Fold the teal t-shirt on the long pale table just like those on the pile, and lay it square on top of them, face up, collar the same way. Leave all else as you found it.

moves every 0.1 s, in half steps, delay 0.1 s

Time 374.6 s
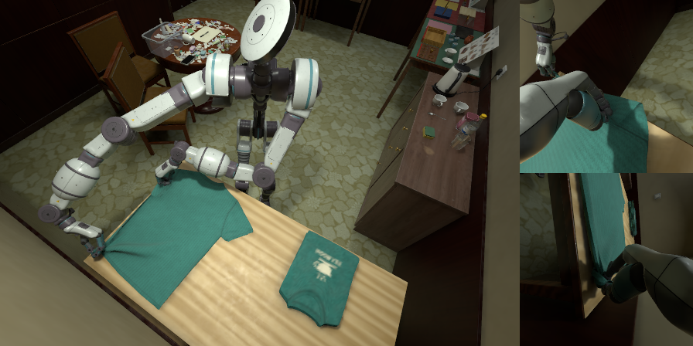C556 R321794324507574434600500510000t522555651i533569655m505563653e353703432 L380798431500600500588500548000t517444650i529437652m506431653e516763421

L500500500i499518491
L499494498
L499486498
L497478499t507472486
L497474499
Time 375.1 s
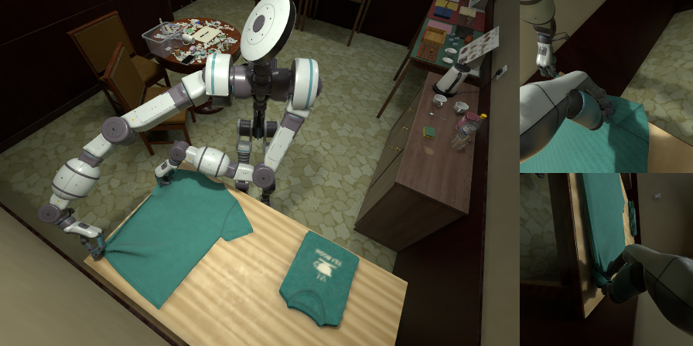C556 R321795324507574434600500510000t522555651i533569655m505563653e353703432 L380797431500600500588500548000t519442649i534439652m505431654e515763421

L496474498
L496474498m502513494
L497474499t507473486
L497474499
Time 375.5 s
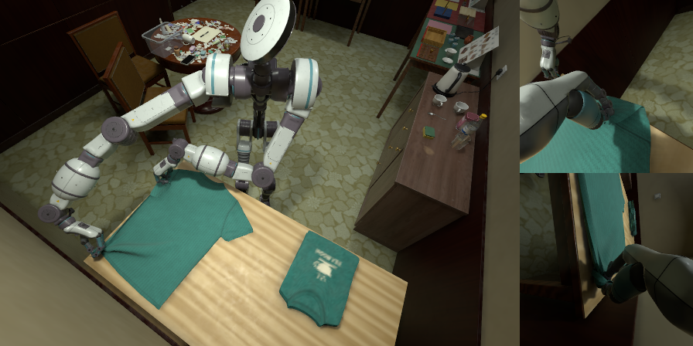C556 R321794324507574434600500510000t522555651i533569655m505563653e353703432 L379792431500600500588500548000t519441649i534440652m505430654e514762420

L496474498
L496478498
L499484498
L500492500
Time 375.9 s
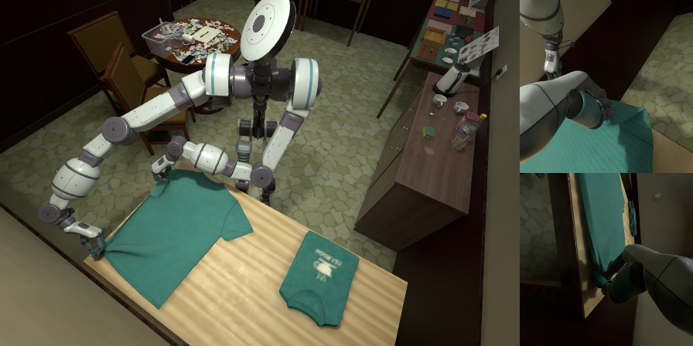C556 R321794324507574434600500510000t522555651i533569655m505563653e353703432 L379787430500600500588500548000t520441649i534440652m506430654e512761420

hold
hold
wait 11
R499496498 L499492498
R501492497 L498482497500502500500e497490488
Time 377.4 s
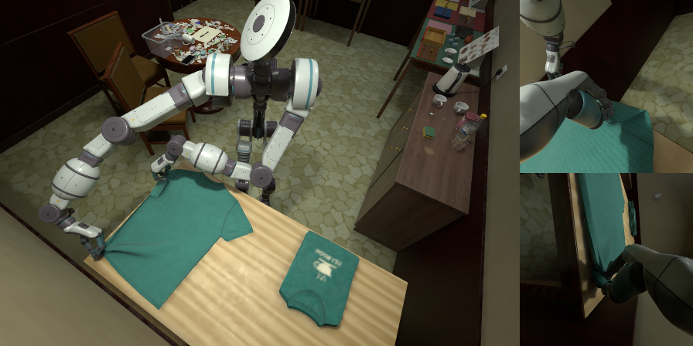C556 R321795324507574434600500510000t522555651i533569655m505563653e353703432 L379786430500600500588500548000t520440649i534440652m506430654e512760420

R502486496 L498470494
R505484497 L499462491500504500500
R507480495 L499454488500504500500e494468466
R508478494 L501452487500504500500e496452447
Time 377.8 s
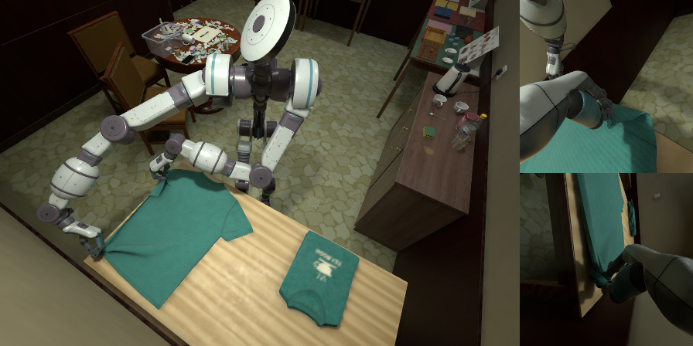C556 R321792323506574434600500510000t521555651i533569655m505563653e352702433 L379781429500600500588500547000t520440649i534440652m506430654e511758417

R509480492 L503452483500504500500e498452451
R509482492 L504456485500506500500e500456454
R512486492 L506460484e503452452
R512488492 L509466484500506500500e507458457
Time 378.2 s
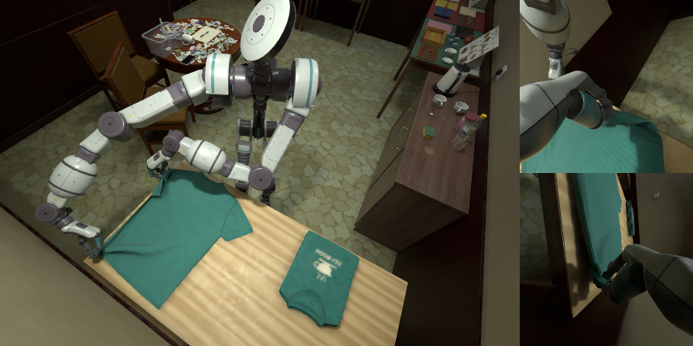C556 R323788322506574434600500510000t521555651i533569655m505563653e350698434 L379772427500600500590500544000t520440649i534440652m506430654e510749408

R512488489 L511470480500506500500e511456456
R515490490 L515474480502506499500e518454452
R517490489 L522476475502506499500e525458454
R518490488 L526476475503508501500e532458454
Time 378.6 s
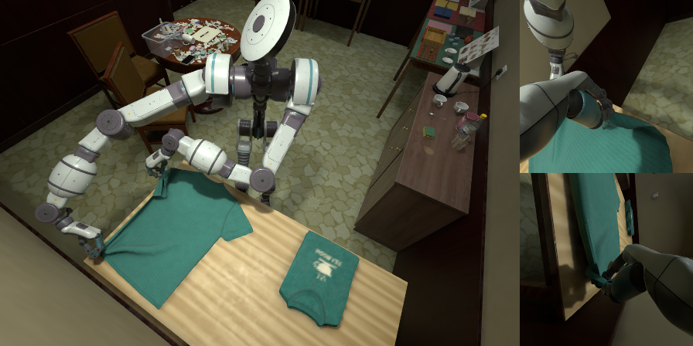C556 R325786321506575434600500510000t521555651i533569655m505563653e349697435 L381766424500600499591501541000t520440649i534440652m506430654e512740399

R518492488 L534478472501508502500e538454450
R520494486e498488497 L537480470500508500500e542460455
R521496488 L539486471502506499500e542480469
R519496489 L534490475502506499500e540490480
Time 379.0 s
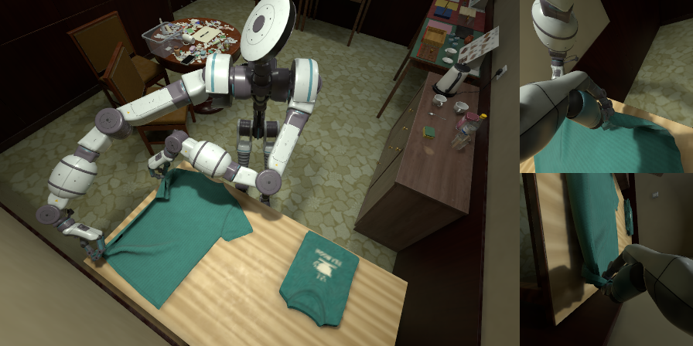C556 R329784318506575434600500510000t521555651i533569655m505563653e349695435 L388761418499600499594501535000t520440649i534440652m506430654e519732389

R513498494 L527494479e533486480
R509498496 L519498485500504500500e524478479
R503500498 L510500493e513484487
hold
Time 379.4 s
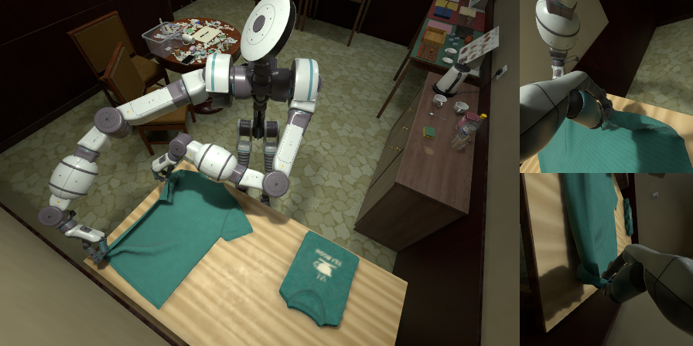C556 R332784316506575434600500510000t521555651i533569655m505563653e349694435 L393760414500600500595501532000t520440649i534440652m506430654e526729385

hold
L500500500
hold
hold
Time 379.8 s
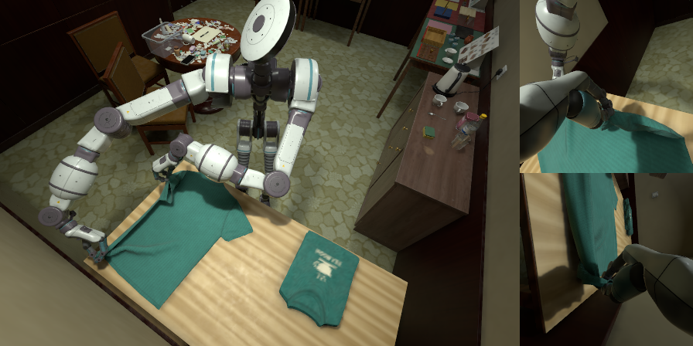C556 R332784316507575434600500510000t521555651i533569655m505563653e349694435 L394760413500600500595500532000t520440649i534440652m506430654e527728384

hold
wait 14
R503500498 L505502497
R505500497 L510504493500502500500
R508502494 L518508488500504500500
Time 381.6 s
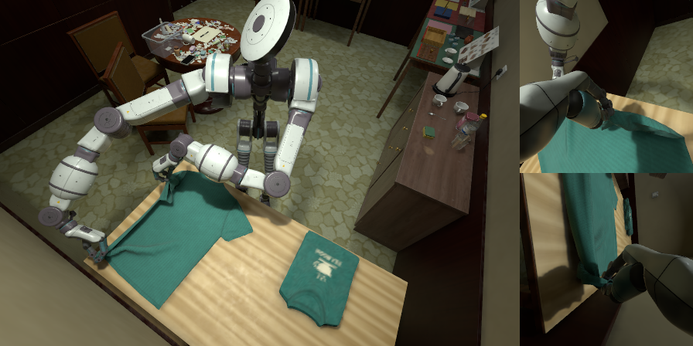C556 R332784316507575434600500510000t521555651i533569655m505563653e349694435 L394760413500600500595500532000t520440649i534440652m506430654e527728384

R510502493 L524512486500506500500
R513502494 L531516481500508500500
R514502493 L534518479502510499500
R514504493 L536520478502510499500
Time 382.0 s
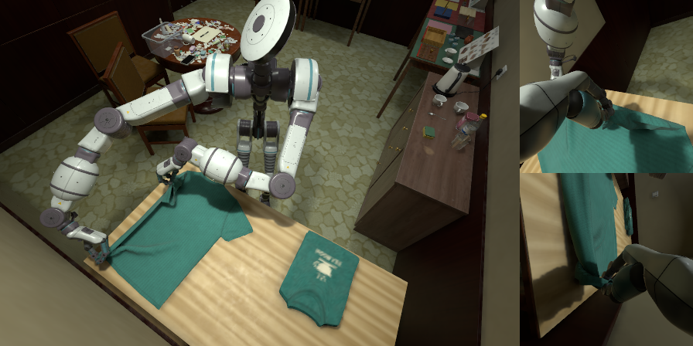C556 R334784315507575434600500510000t521555651i533569655m505563653e349694434 L399763410500600500596501527000t520440649i534440652m506430654e533729383

R513506491 L536522478502510499500
R513506491 L534526479500510500500
R513506491 L534526479500510500500
R513506494 L534528479500510500500e543500492
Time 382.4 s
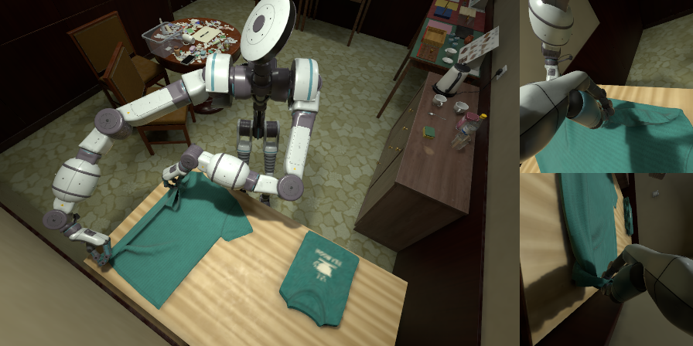C556 R337785313507575434600500510000t521555651i533569655m505563653e350694433 L406767406500600500598500520000t520440649i534440652m506430654e541730382

R513506494 L534526482502510499500
R512506492 L532528483502510499500
R512508492 L530530484500508500500
R511510495 L529534483500508500500
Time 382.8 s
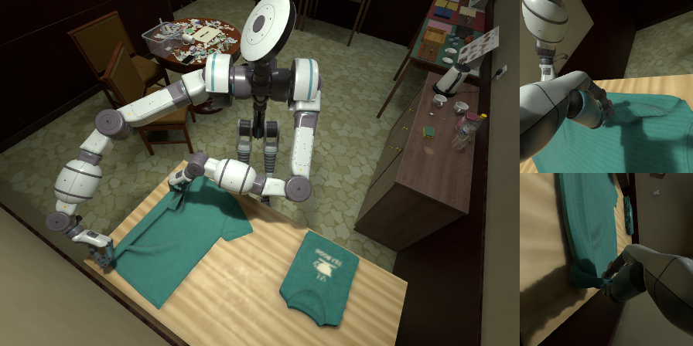C556 R339786312507575434600500510000t521555651i533569655m505563653e350695433 L412772403500600500599500514000t520440649i534440652m506430654e550730381

R511510495 L529532483500508500500
R511512495 L529534483502508499500
R511514495 L529536485502508499500
R509514496498500501500 L526538485500508500500
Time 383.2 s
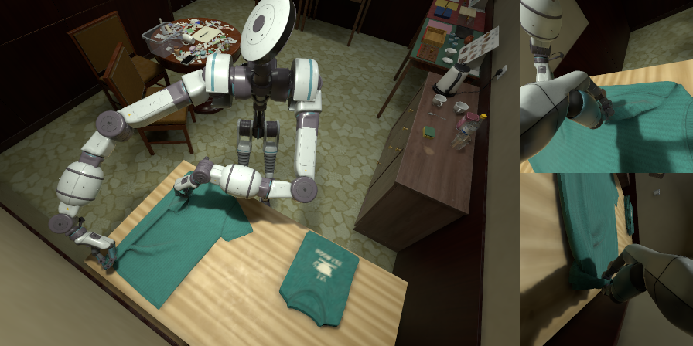C556 R342789310507575434600500510000t521555651i533569655m505563653e351696432 L419779399500600500600499508000t520440649i534440652m506430654e557731381

R508512494 L524536486500508500500
R508512497 L521534488500506500500e526502502
R508510497 L518528490500504500500
R505508497 L513520494500504500500
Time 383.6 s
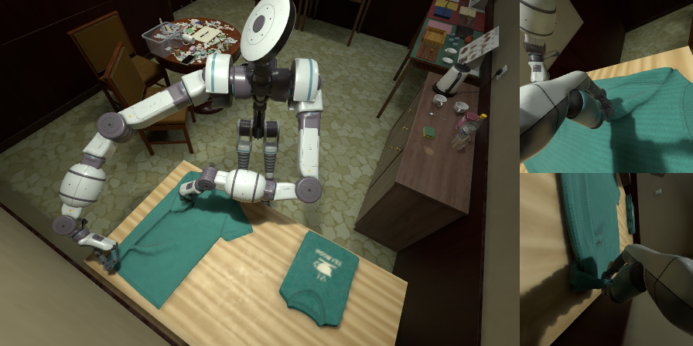C556 R344791310506574433600500510000t521555651i533569655m505563653e351697431 L423786396500600500600500503000t520440649i534440652m506430654e562733382

R503506498 L509516496
L506510498
L502504499
hold
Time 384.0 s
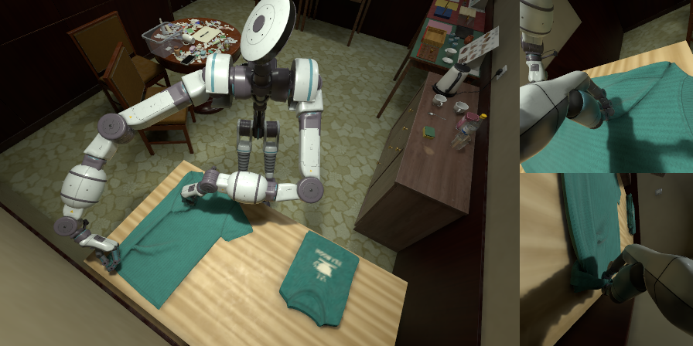C556 R344792309506574433600500510000t521555651i533569655m505563653e352698430 L425789395500600500600500502000t520440649i534440652m506430654e564733382

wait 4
R500502500 L502504499
R502506499 L506508498500502500500
R503508498 L508514497
R502510496 L508516494
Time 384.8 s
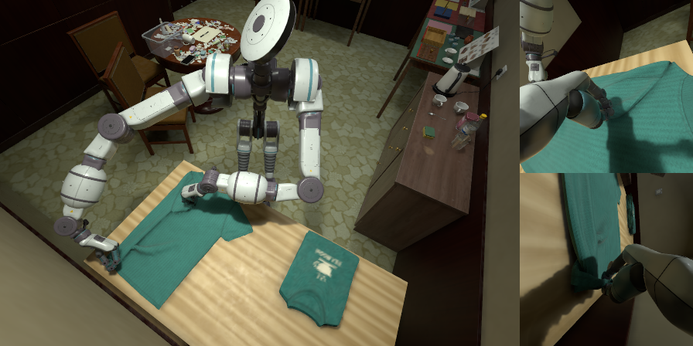C556 R344793309506574433600500510000t521555651i533569655m505563653e352698430 L425790395501600500600499502000t520440649i534440652m506430654e565733382

R501510497 L510518493
R501512497501498497500 L511516495
R503510498 L511516495
R505510497 L511516495501500502500
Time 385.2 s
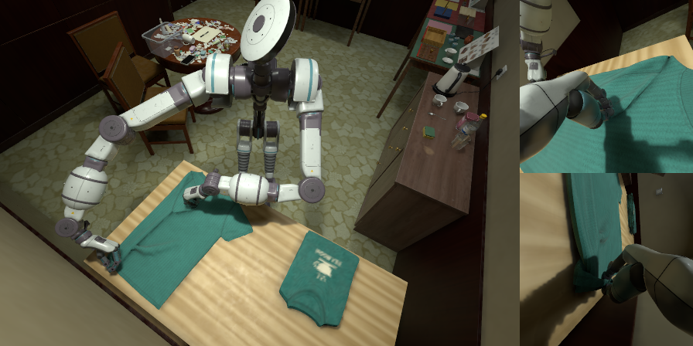C556 R344795309507574433599500510000t521555651i533569655m505563653e353700429 L427793394500600500600500501000t520440649i534440652m506430654e567735383

R502508496 L510516493
R501508497t505530485i496474488 L508512497t506474486
Rt503518491i496484492m501499498 L502506499t505486493i495508496m501507496
Rt501493500i498503498m501513501 L500502500t502511502i497493501m500494499
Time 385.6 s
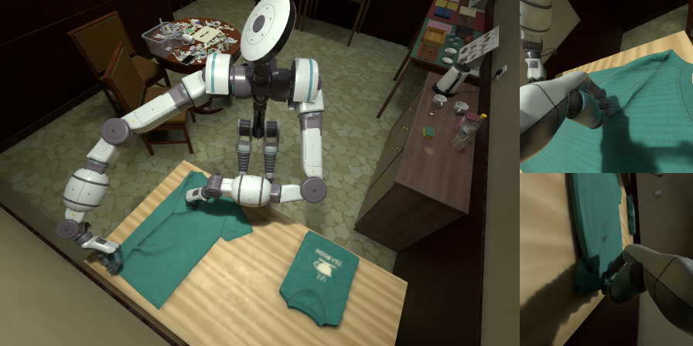C556 R345796308508574433599499511000t521555651i532569655m505563653e355702427 L429796393500600501600500501000t520440649i534440652m506430654e569736384

Rt501476502i500516499m501516501 Lt502528504i496483502m500486500
Rt502472503i500518500m500522502 Lt503531505i499479502m500485501
Rt501476503i500517501 Lt503525503i499482502m500489501
Rt500491501i500506501m500508501 Lt500509501m500496500
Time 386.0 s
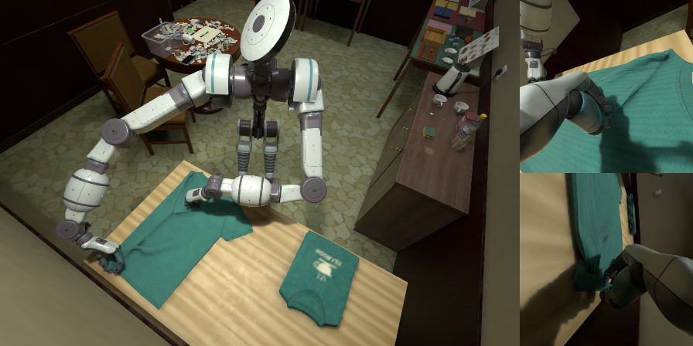C556 R345797308508574433599499511023t521537652i530582654m506579653e355702427 L429796393500600500600500501020t521462653i530424654m505418654e569736384

Rt500499500 Lt500501500
Lm500501500
hold
Rt500499500i500501500m500501500 Li500499500m501500500
R502494503t500495500i500504500m500505500 L502494499t500504500i500496500m500496500
R503486505 L503486498i500495500m500495500
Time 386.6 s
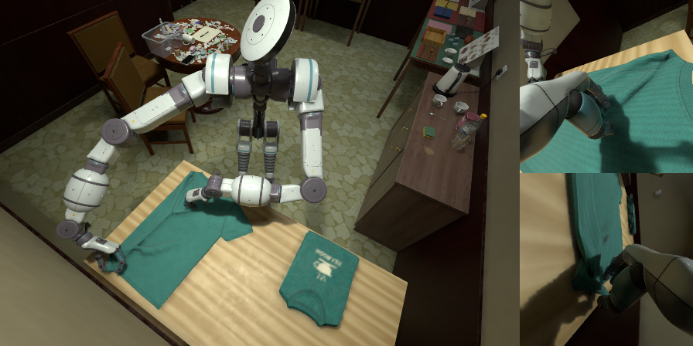C556 R345797308508574433599499511039t522528653i530588655m506587654e355702427 L429796393500600500600500501035t522470654i530415655m506415655e569736384

R505476507 L506476498
R506470508 L508472497
R508468509 L508468497
R508468512 L509466496e507476486
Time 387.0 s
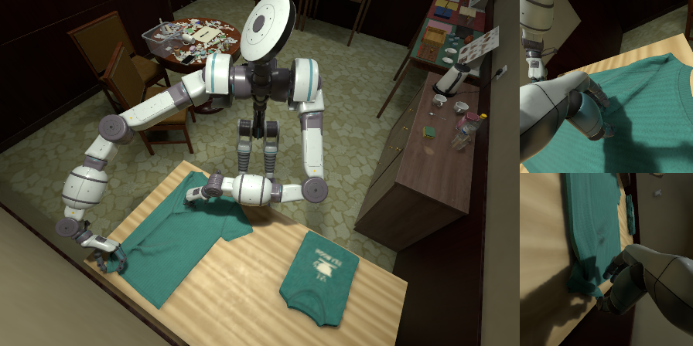C556 R346793309508574433599499511048t521524653i530592655m506592654e352698430 L430792393500600500600500501043t521474654i530410655m506410655e570734383

R508466509 L508466497
R507464510 L508468494
R508466509 L508468497
R507468510 L509468496
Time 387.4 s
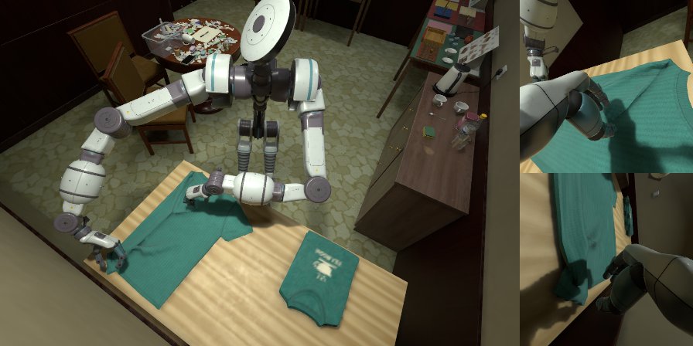C556 R348786311507574433599500511048t521524653i530592655m506592654e348694436 L432786392500600500600500501044t521474654i530410655m506410655e572730381

R507474507 L506472498
R505482507 L505480497
R501490502500500500500
hold
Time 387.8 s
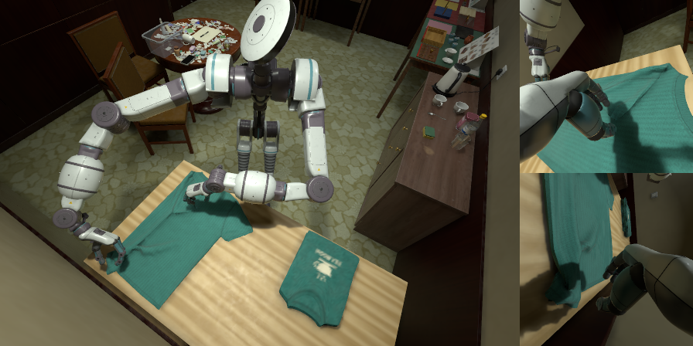C556 R349781313507574433599500511048t521524653i530592655m506592654e346690439 L433781392500600500600500501044t521474654i530410655m506410655e573728379

hold
hold
hold
R506498498503502501500t500497500i500503500m500503500 L506496498t500502500i500498500m500498500
R512496497503504501500t500494500i500507500m500506500 L511494495t500506500i500495500m500495500
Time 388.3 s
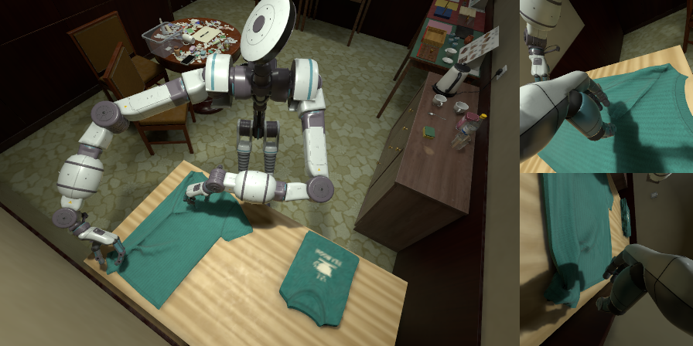C556 R349780313507574433599500511048t521524653i530592655m506592654e346690440 L433780391500600500600500501044t521474654i530410655m506410655e573727379

R520490494506508501500t500491500i500510500m500509500e497482499 L520492491500498500500t500506500i500494500m500494500
R523490491507510503500t500491500i500509500m500508500 L527490489500496500500
R531484486508510502500 L536486485500494500500
R537488487511512502500 L540486485500494500500
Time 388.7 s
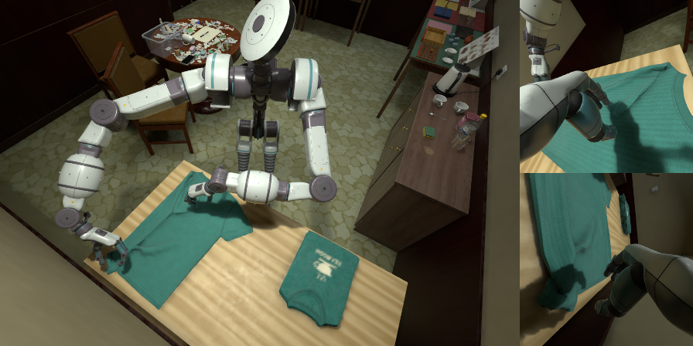C556 R352779311504576436600500506065t521516653i530601655m506601655e345687440 L437778390500600500600500502055t521479654i530404655m506404655e577726379

R543484481514514503500m500501500 L547486480500494500500
R546484478514516503500 L550486478500494500500
R549484476514518503500 L554486476500492500500
R550486478515518504500 L554488476499492498500e552482506
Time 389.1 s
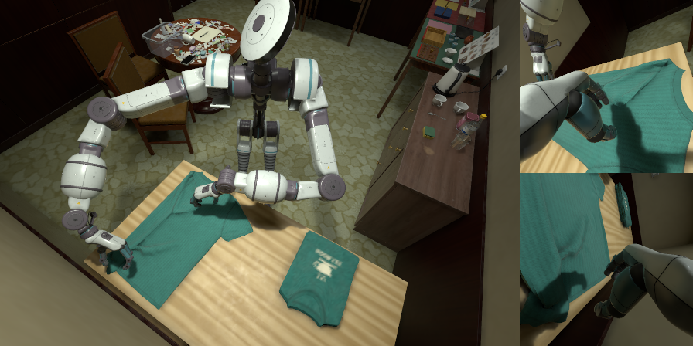C556 R360776308497582443600502497070t521512653i530603655m506603654e346684438 L445775386500600500600500507056t521480654i530404655m506403655e586724381

R549486476515518504500 L553488478499492498500e552482506
R546488476515518504500 L553490478500492500500e552484508
R548492475515518504500 L555494477500492500500
R549490472514516503500 L554494476500492500500
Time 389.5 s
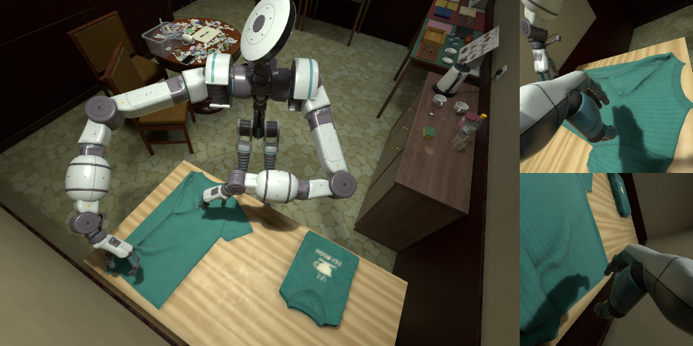C556 R369774304487587453599506484071t521512653i530603655m506603654e348679433 L456773382500600499599500512056t521480654i530404655m506403655e597722382

R547494473514516503500e526470453 L554496476500494500500
R544498472514516500500e529472451 L555498477502494499500
R546498471512514497500 L554500476501494497500
R544502472511512495500 L554502476499492498500
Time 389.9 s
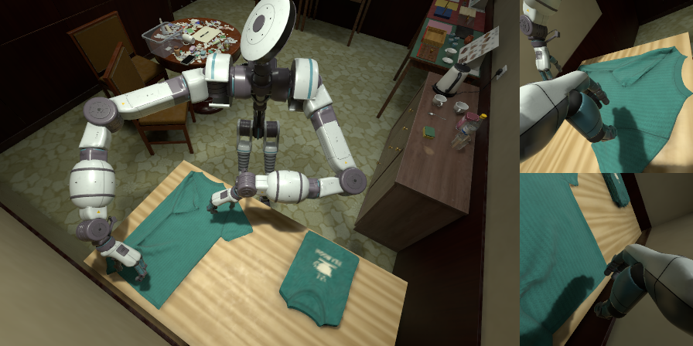C556 R378773299481591463596509474071t521512653i530603655m506603654e353673424 L467772377499600499599501517056t521480654i530404655m506403655e607719386

R542502474509510492500 L554504476500494500500
R541500472509510492500 L554504476500494500500
R541506472509510492500 L555506477500494500500
R542506469507510493500 L553508478500494500500
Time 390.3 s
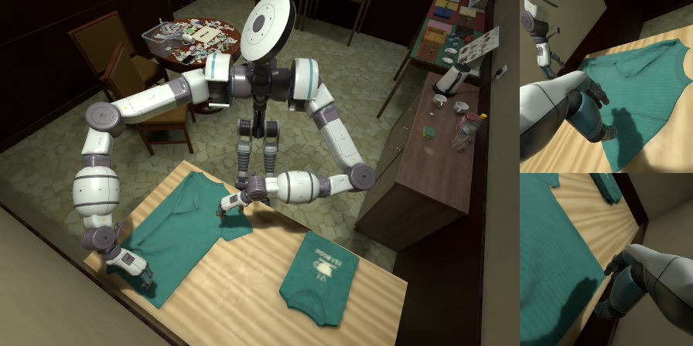C556 R387774294483594472594507467071t521512653i530603655m506603654e358673416 L478773372500600499598500521056t521480654i530404655m506403655e617718390

R542508469507512493500 L555510477500494500500
R542508469509512492500 L554512476502494499500e542488522
R540512470509510492500 L554514476500494500500e542486522
R539514471508510490500 L552516477500494500500
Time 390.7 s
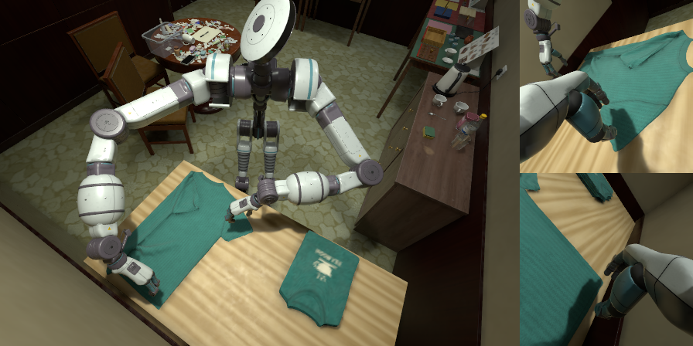C556 R395775289487597479592504460071t521512653i530603655m506603654e364674408 L488775367500600499597500526056t521480654i530404655m506403655e626716395

R537514472507510493500 L549516479500494500500
R532510473505510494500 L544512480500494500500
R528510476504506495500 L538512484
R522512483504506495500 L531514486500496500500
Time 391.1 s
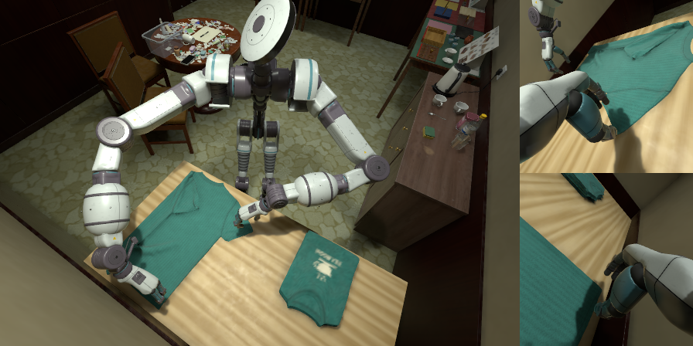C556 R403778283491598485589501454071t521512653i530603655m506603654e371677401 L498777363500600499596501529056t521480654i530404655m506403655e633715400

R517508486502504496500 L522510490
R510506490503504498500 L516508492
R505504494 L509504496
hold
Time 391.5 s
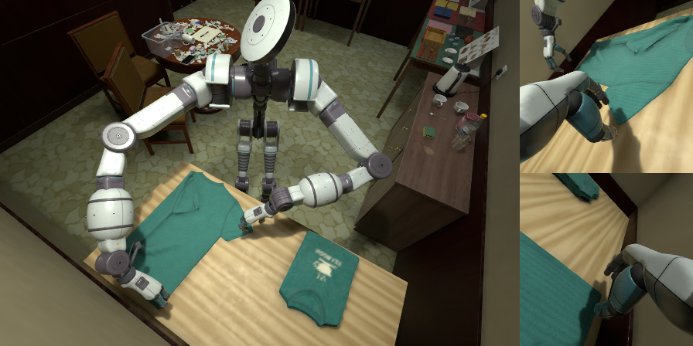C556 R407780280493599488587500451071t521512653i530603655m506603654e375679398 L503780361499600499595501531056t521480654i530404655m506403655e637714403

hold
hold
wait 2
R500504500t500505500i500497500m500497500 L498504501500498500500t500497500i500504500m500504500
R499510498t500506500i500496500m500495500 L495508503t500493499m500502499
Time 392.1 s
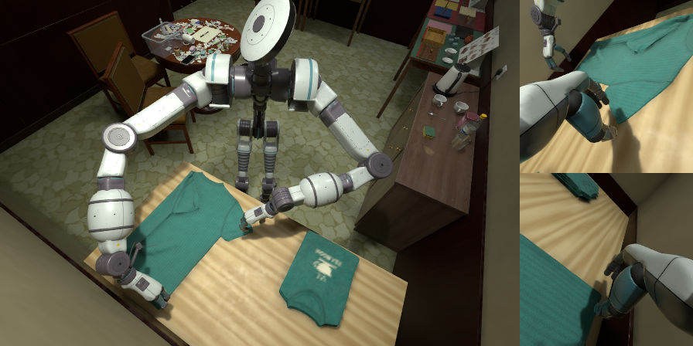C556 R407780280493599488587500451071t521512653i530603655m506603654e375679397 L504780360500600499595501531056t521480654i530404655m506403655e637714403

R497518499i500496500m500495500 L492516506502496499500t500497500i500502500m500502500
R496522498502500499500t500501500i499500500m500499500 L487522506502494499500t500498500i500502500m500501500
R498524497t500506500i499496500m500498500 L486526507500494500500t500501500i500501500m500502500
R498528497502500499500t500500501i500498500m500499500 L486526507500494500500
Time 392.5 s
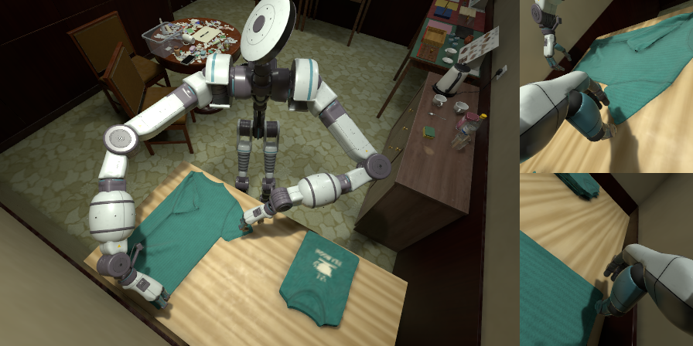C556 R407783280493599489587500451061t522518653i530600655m506598655e376681397 L502783361500600500594500534049t521476653i530407655m506406655e636716403

R498530497502500499500t500503500i500497500m500498500 L486526507499494498500
R498528497t500499500 L486528507499494498500
R498528497502500499500 L486528507500494500500
R496528498502500499500 L486526507e488516501
